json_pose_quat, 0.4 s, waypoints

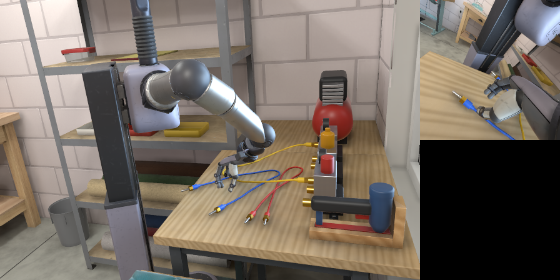R 219 -268 74, -24 -11 -96, -56 83 4, 26, tips 12 20 104, 20 58 105, 6 59 105, -8 34 55. Base. Camera 40 -1217 558, 14 93 -33, 98 -18 -10
{"arm": {"position": [0.219, -0.268, 0.074], "rotation": [0.134, 0.293, -0.947, 0.018], "gripper": 0.026, "thumb": [0.012, 0.020, 0.104], "index": [0.020, 0.058, 0.105], "middle": [0.006, 0.059, 0.105], "ring": [-0.008, 0.034, 0.055]}, "base": [0.000, 0.000, 0.000]}

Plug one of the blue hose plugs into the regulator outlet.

{"arm": {"position": [0.200, -0.278, 0.012], "rotation": [0.134, 0.280, -0.951, 0.016], "gripper": 0.027, "index": [0.019, 0.059, 0.105]}}
